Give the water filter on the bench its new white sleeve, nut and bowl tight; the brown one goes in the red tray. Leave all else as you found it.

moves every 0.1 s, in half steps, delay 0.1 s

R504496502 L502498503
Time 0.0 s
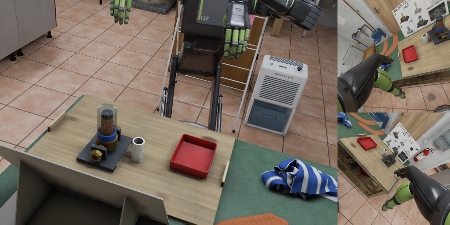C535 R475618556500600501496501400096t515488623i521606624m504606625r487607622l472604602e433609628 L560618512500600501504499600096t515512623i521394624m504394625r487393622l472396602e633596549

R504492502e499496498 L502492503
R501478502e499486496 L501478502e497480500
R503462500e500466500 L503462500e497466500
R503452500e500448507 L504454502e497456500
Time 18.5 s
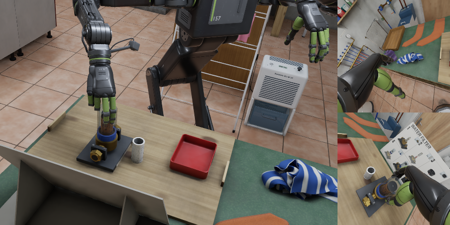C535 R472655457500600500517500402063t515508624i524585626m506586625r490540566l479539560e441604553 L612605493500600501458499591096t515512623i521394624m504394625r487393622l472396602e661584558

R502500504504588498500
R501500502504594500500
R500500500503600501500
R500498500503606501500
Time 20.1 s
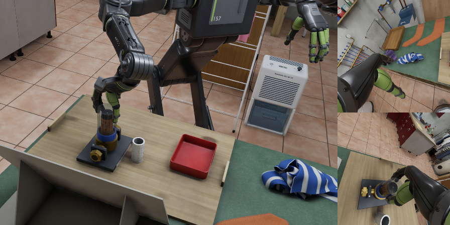C535 R473655457500600500428500569051t514512624i523578625m506578625r490540565l479539559e470597512 L612605493500600501458499591096t515512623i521394624m504394625r487393622l472396602e661583559

R498496505500418500500t505548484i498477495m499477493r500500497
R499496507498398501500m500477493r500500497l501501498
R499496507498390501500t504547484r500500497l500501498
R501498506498388501500t503545485i499479495m500480494r500500497l500500498
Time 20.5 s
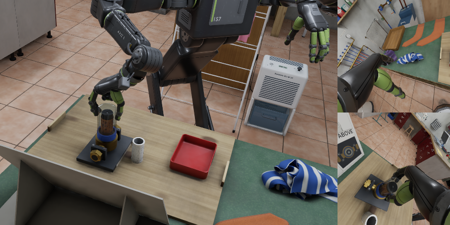C535 R473655457500600500402500520049t515513624i523577625m505577625r490540561l479540555e461596520 L612605493500600501458499591096t515512623i521394624m504394625r487393622l472396602e660583559

R503496505498390501500t501541487i499481496m500483495l500500498
R503496507498390501500t500538490i498483497m500484496r500501498l500501498
R503496507498390501500t499535491i498483497m500484496l500501498
R503494507496392502500t499533492i498484497m500484496r499501499
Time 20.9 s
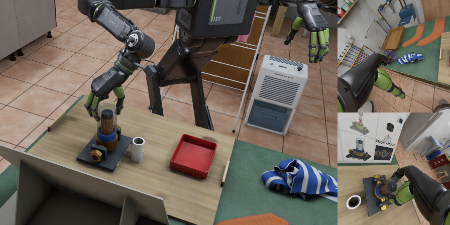C535 R472655457500600500419500442049t516514624i524578625m506578625r491540558l479540553e448599536 L612605492500600501458499591096t515512623i521394624m504394625r487393622l472396602e660584558

R503494507496398500500t499531492r499501499l500501499e472524573
R503492507496404500500t499530493m499484495e480524556
R503492507496412500500t499530493i498482497m499482495r500501499e487516539
R503492505496418500500t501534491i498480496m499480494r500502499e494508520
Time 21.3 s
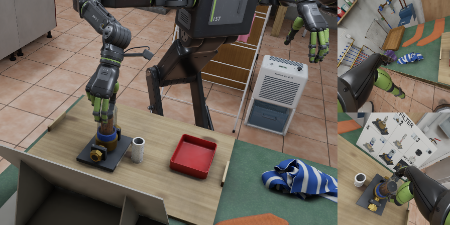C535 R472655457500600501482501402049t514515624i524580625m506579626r490542557l478542551e442604550 L612605492500600501458499591096t515512623i521394624m504394625r487393622l472396602e661584559

R501490506496420500500t502536490i498478496m500478494e498502505
R500492504496422500500t503537489m500478493e503500492
R500492504496422500500
R500492504496420502500
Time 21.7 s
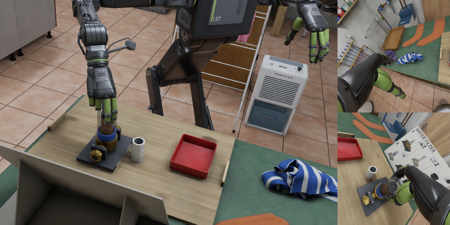C535 R472656457499600501541502409049t513516624i524579626m506580626r490543556l478542551e441605552 L612605492500600501458499591096t515512623i521394624m504394625r487393622l472396602e661584559

R500494504496416502500
R499492503496410500500t503536490
R497494504496400500500
R497494504496398502500t502527494i499484497m500483495
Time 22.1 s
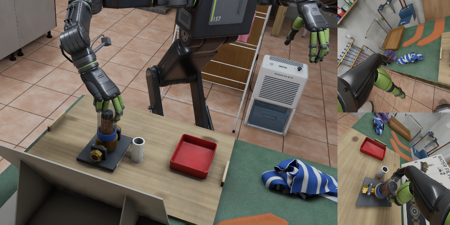C535 R473655457499600501587501451049t513516624i524579626m506580626r490543556l478542551e445601541 L612605493500600501458499591096t515512623i521394624m504394625r487393622l472396602e661584559

R497494504498412501500t501509499i499494500m500494499
R497494504497434499500t500499500i500501500m500501500
R498494505497464499500t500497500i500503500m500503500
R500494504498486501500t499495500i500504500m500504500
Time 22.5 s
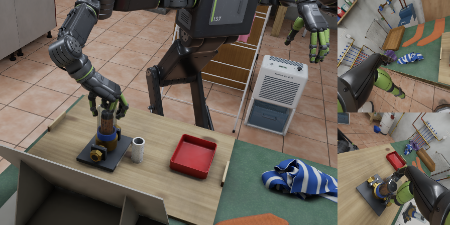C535 R473655457500600500599500513052t513515624i524581626m506582626r490543556l478542551e457597524 L612605492500600501458499591096t515512623i521394624m504394625r487393622l472396602e661583559

Rt501491500i500507500m500506500r500498503l501498502
Rt501494500m500506499l500499503
R502498504500504500500t502498500i500500499m500501499r500498507l500498506
R504498503500526500500m500497499r500500504l500499504
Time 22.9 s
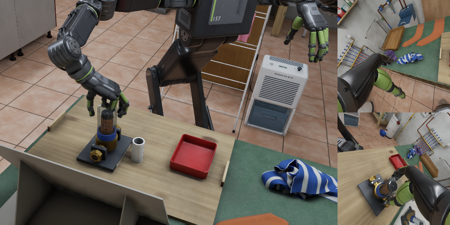C535 R472655457500600500598500519067t514507624i524589626m506588626r490541558l478541553e458597522 L611605493500600500458500591096t515512623i521394624m504394625r487393622l472396602e661583559

R502496504502552499500t501501500i500497500m500497500r500500503l500500502
R501494506502578499500r500500502l501500502
R503496505501596497500r500500502
R504494505498596496500r500500502l500500502
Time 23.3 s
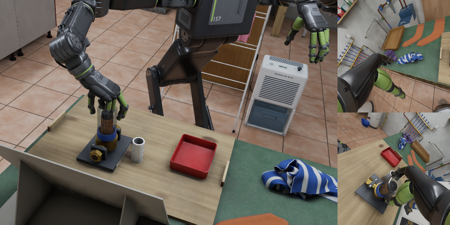C535 R472655457499600501598501482063t515508624i524586625m506586625r490541563l478540557e450598532 L612605492500600501458499591096t515512623i521394624m504394625r487393622l472396602e661584559

R504494505499592498500r500500502l500500501
R504496505502586499500e478518557
R504496503501580497500r500499501
R505494502499576498500
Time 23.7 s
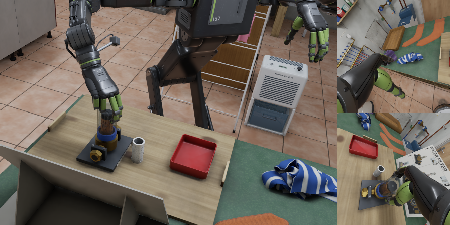C535 R472655457499600501563501422063t515508624i524585626m506586625r490541566l478539559e442603549 L612605493500600501458499591096t515512623i521394624m504394625r487393622l472396602e661584559

R504496505502578499500e496502515
R504498503502578499500
R501500502502580499500
R502500504502586499500
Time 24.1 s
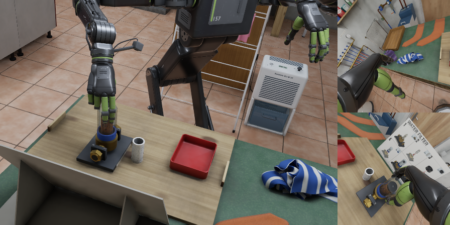C535 R473654457500600500509501400063t515508624i524585626m506586625r490540566l478539559e441603553 L612605493500600501458499591096t515512623i521394624m504394625r487393622l472396602e661584559

R501500502502590499500
R501500502503596501500
R501500502504604500500
R500498500503606501500
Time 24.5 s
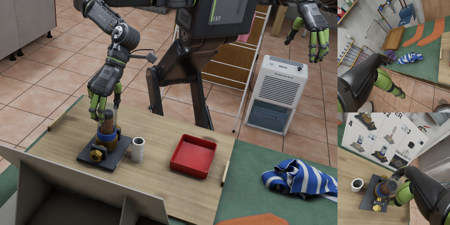C535 R473655457500600500443500418063t515508624i524585626m506586625r490540566l478539559e444601544 L612605493500600501458499591096t515512623i521394624m504394625r487393622l472396602e661584559

R498500501503606501500e556478412 Le497498499
R499500503504608500500
R498494501504608500500
R499496503504606500500
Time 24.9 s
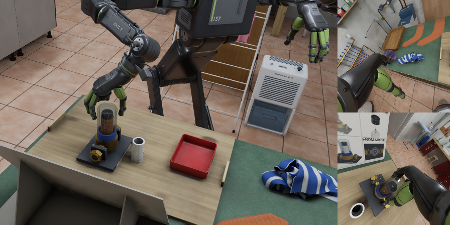C535 R473655457500600499401500485063t515508624i524585626m506586625r490540566l478539559e455597526 L612605492500600501458499591096t515512623i521394624m504394625r487393622l472396602e661583559

R499496503502604499500t500505500i500496500m500495500e561496442
R502496504502590499500t500512500i500489500m500488500
R502496504503568501500t500502500i500496500m500495500e544500466
R499496503501540502500t501505500i499500500m500501500r500500499
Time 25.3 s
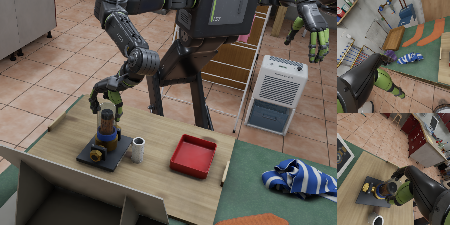C535 R473655457500600500417500556054t514512624i524580626m506580625r490540566l478539559e467596514 L612605492500600501458499591096t515512623i521394624m504394625r487393622l472396602e661583559

Rt502514499i499498500m500498499r500500497l500500498
R500498504499482498500t503523497i499492499m500492498l501500497
R500498504500458500500r500500497
R499498507500428500500t502524495i499487498m500488497r500500497l501501498e466490527
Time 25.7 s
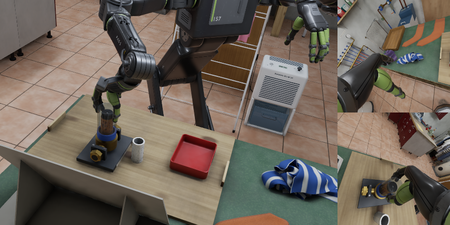C535 R473655456500600500425500566051t515514624i524580626m506580625r490540564l479539557e470596512 L612605492500600501458499591096t515512623i521394624m504394625r487393622l472396602e661583559

R500498504498404501500t501524495r500500497l500500498
R501498506498392501500i499488498r500500497l500500498
R501498506498390501500r500500497l500500498
R503496505498390501500t500524495l500501498
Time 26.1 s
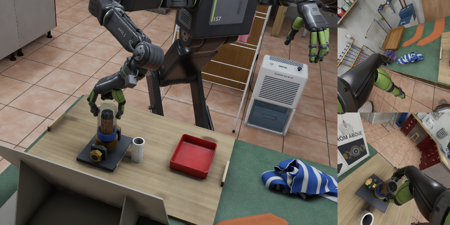C535 R473654457500600500400500507050t516514624i524579625m507579625r490540560l479540555e459595521 L612605493500600501458499591096t515512623i521394624m504394625r487393622l472396602e660583559

R504496505498390501500
R505496506497390499500t498524495r500501498l500501498
R505494506497390499500
R505494506496396502500e468526577
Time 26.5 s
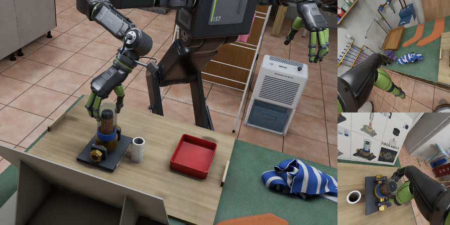C535 R473655457500600500427500432050t516515624i524580625m507580625r490540558l478541552e447600539 L612605492500600501458499591096t515512623i521394624m504394625r487393622l472396602e661583559

R505492506496402500500t500522496i499486498r499502499l500501499e476524562
R503490507496408500500e485518544
R503490505496414500500e491512528
R503490505496418500500
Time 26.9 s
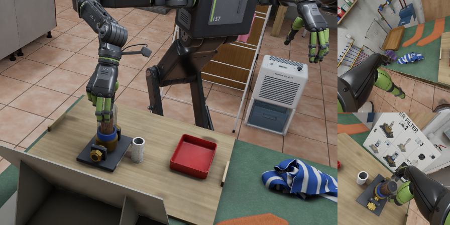C535 R473655457499600501493501400050t513516624i524581625m507581625r490542556l478542551e441605552 L612605492500600501458499591096t515512623i521394624m504394625r487393622l472396602e661583559

R503490505496420500500
R502490504496420500500
R502492504496418500500
R502492504496416500500
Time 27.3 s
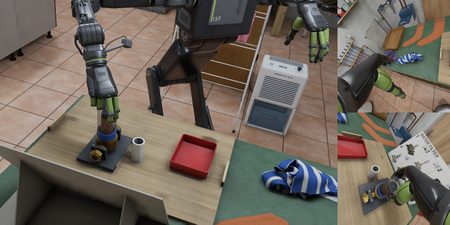C535 R473655457499600502552502414050t513516624i524580625m507581625r490542556l478542551e441604551 L612605492500600501458499591096t515512623i521394624m504394625r487393622l472396602e661583559

R502492504497410499500t504521496m499486497r500501500
R502492504497404499500
R501492502497398499500t504518497i499488499m500488498
R502492504496410500500t501508499i500495499m501495499
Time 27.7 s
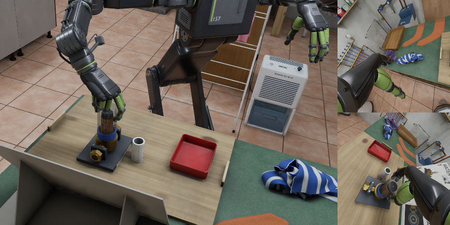C535 R473655457499600501594501467050t513516624i524580625m506581625r490543556l478542551e447600537 L612605492500600501458499591096t515512623i521394624m504394625r487393622l472396602e661583559

R502492504496430502500t499500500i500501500m501501500r500499500e558482426
R503492505498458501500t498498500i500503500m500504500
Rt499496500i500505500m500505500
R500498504502518499500t500494500i500505500m500505500r500499503l500498503
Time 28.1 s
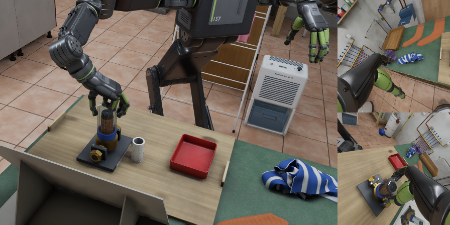C535 R473654457500600499598501519054t513513624i524582625m507582625r490542556l478542551e458595523 L612605492500600501458499591096t515512623i521394624m504394625r487393622l472396602e661583559

R500498504502548499500t501495500i500502500m500501500r500499504l500499503
R500498504502576499500t502498500r500497504l501498506
R502496504502594499500r500499506l501499504
R504496505499598498500l500500503
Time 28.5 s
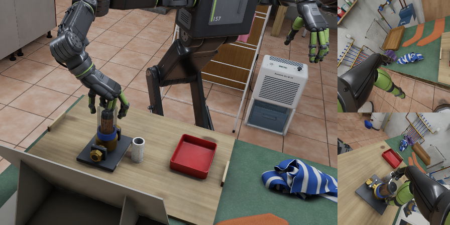C535 R473654457499600501599501486063t514508624i524586625m507586626r490540560l478540554e451598532 L612605492500600501458499591096t515512623i521394624m504394625r487393622l472396602e661583559

R504494505499594498500l500500502
R504494503499588498500r500500502
R504496503499582498500
R504496503501580497500r500500501l501500501
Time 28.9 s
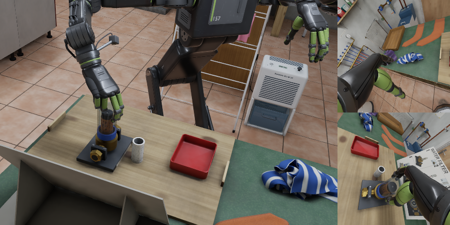C535 R473654457499600500565501424063t515508624i524586625m506585626r490540565l478540558e442603549 L612605493500600501458499591096t515512623i521394624m504394625r487393622l472396602e661583559

R504498503501578497500e495504518
R502498504502578499500
R502498504502580499500l500499501
R503500501502584499500
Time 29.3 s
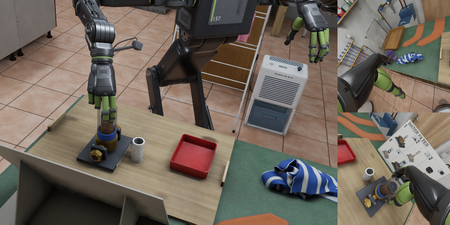C535 R473654457500600500510500401063t515508624i524586625m506585626r490540566l479540559e441604553 L612605493500600501458499591096t515512623i521394624m504394625r487393622l472396602e661583559

R501500502502590499500
R501500502504596500500
R500500500504602500500
R500500500503606501500
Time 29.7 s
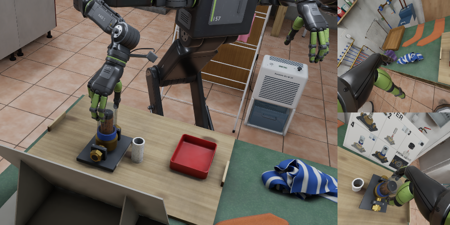C535 R473654457500600500445500416063t515508624i524586625m507586626r490540566l479539560e444601544 L612605493500600501458499591096t515512623i521394624m504394625r487393622l472396602e661583559

R498498501503608501500e557478414
R499498503504608500500e563474417
R499498503504608500500
R498496501503606501500
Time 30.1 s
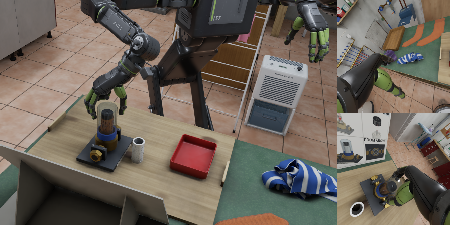C535 R473654457500600499402500482063t515508624i524586625m506585626r490540566l479539560e455596526 L612605492500600500458499591096t515512623i521394624m504394625r487393622l472396602e661583559

R499496503502606499500t500504500i500497500m500496500e564492439
R500496504502590499500t500512500i500488500m500488500
R501494502502572499500t500502500i500499500m500499500
R499496503500544500500t501507500i499499500m500499499r500500499l500501499
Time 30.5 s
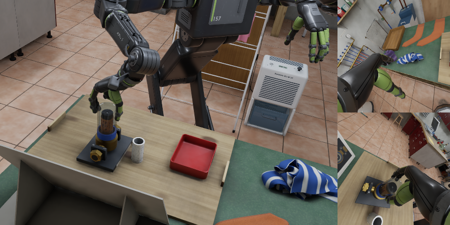C535 R473654457500600500417500555054t514512624i524581626m506580626r490540566l479539560e467595514 L612605492500600501458499591096t515512623i521394624m504394625r487393622l472396602e661583559

Rt503516498i499496499m500496498r500500497l501500497
R500498504500502500500t503523497i499491499m499491498l501500497
Rr500500497l501500497
R498496505500498500500t503524496i499489499m500488498r500500497l501500497
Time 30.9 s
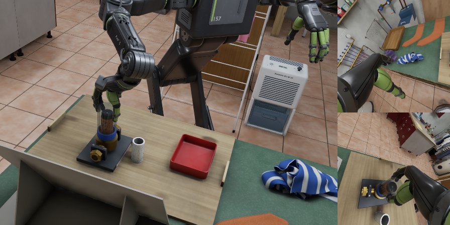C535 R473654457500600500429500570051t514514624i524580625m506580625r490540564l479539557e470596512 L612605493500600501458499591096t515512623i521394624m504394625r487393622l472396602e661583559

R500498504500482500500i499488499r500500497
R503498505500460500500r500500497l500500498e485490511
R503498505500430500500t501525495r500501497l500500498
R502498504498406501500
